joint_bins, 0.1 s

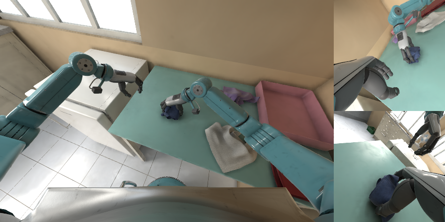R joints 49 20 -49 92 60 -71 -27, 488 -29 837, 0 1 -100, 28 96 1, 74, tips 15 2 125, 21 89 125, 4 93 125. L joints 57 42 -43 99 77 -68 -21, 532 158 942, 5 -10 -99, -49 87 -11, 36, tips 15 -21 124, 21 -72 125, 4 -72 125. Torso joints 290. Base. Head 0 55. Camera 147 0 1334, 57 0 -82, 0 -100 0

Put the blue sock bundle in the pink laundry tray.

128 128 128 128 128 128 128 179 128 129 128 128 127 128 128 127 128 128 128 128 128 128 128 128 96 128 128 128 128 128 128 128 128 128 128 128 128 128 128 128
